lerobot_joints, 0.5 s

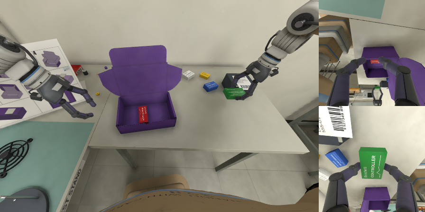R joints 123 52 -124 77 -76 32 -58, 437 -418 900, 3 24 -97, -99 12 0, 49, tips 0 -32 146, 0 33 146. L joints 128 43 -120 108 -52 32 -17, 399 196 942, 0 -42 -91, 100 0 0, 30, tips 0 24 146, 0 -23 147. Torso joints 410. Base. Head -9 50. Camera 107 -12 1274, 63 -9 -77, -15 -99 0
{"right_j1.pos": 122.6, "right_j2.pos": 51.8, "right_j3.pos": -124.4, "right_j4.pos": 77.4, "right_j5.pos": -75.7, "right_j6.pos": 31.5, "right_j7.pos": -58.2, "right_grip.pos": 39, "right_thumb_x.pos": 0.0, "right_thumb_y.pos": -32.0, "right_thumb_z.pos": 146.0, "right_index_x.pos": 0.0, "right_index_y.pos": 33.2, "right_index_z.pos": 146.5, "left_j1.pos": 128.0, "left_j2.pos": 42.9, "left_j3.pos": -120.0, "left_j4.pos": 108.2, "left_j5.pos": -51.7, "left_j6.pos": 32.0, "left_j7.pos": -16.8, "left_grip.pos": 24, "left_thumb_x.pos": 0.0, "left_thumb_y.pos": 23.8, "left_thumb_z.pos": 146.3, "left_index_x.pos": 0.0, "left_index_y.pos": -22.7, "left_index_z.pos": 146.8, "t1.pos": 410.1, "forward.pos": 0.0, "left.pos": 0.0, "turn_left.pos": 0.0, "pan.pos": -8.6, "tilt.pos": 50.5}

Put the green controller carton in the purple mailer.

{"right_j1.pos": 121.3, "right_j2.pos": 47.9, "right_j3.pos": -116.3, "right_j4.pos": 88.1, "right_j5.pos": -75.3, "right_j6.pos": 28.6, "right_j7.pos": -43.4, "right_grip.pos": 27, "right_thumb_x.pos": 0.0, "right_thumb_y.pos": -15.6, "right_thumb_z.pos": 142.1, "right_index_x.pos": 0.0, "right_index_y.pos": 8.7, "right_index_z.pos": 140.4, "left_j1.pos": 128.0, "left_j2.pos": 42.9, "left_j3.pos": -120.0, "left_j4.pos": 108.2, "left_j5.pos": -51.7, "left_j6.pos": 32.0, "left_j7.pos": -16.8, "left_grip.pos": 24, "left_thumb_x.pos": 0.0, "left_thumb_y.pos": 23.8, "left_thumb_z.pos": 146.4, "left_index_x.pos": 0.0, "left_index_y.pos": -23.0, "left_index_z.pos": 146.9, "t1.pos": 410.1, "forward.pos": 0.0, "left.pos": 0.1, "turn_left.pos": 0.0, "pan.pos": -8.5, "tilt.pos": 50.4}
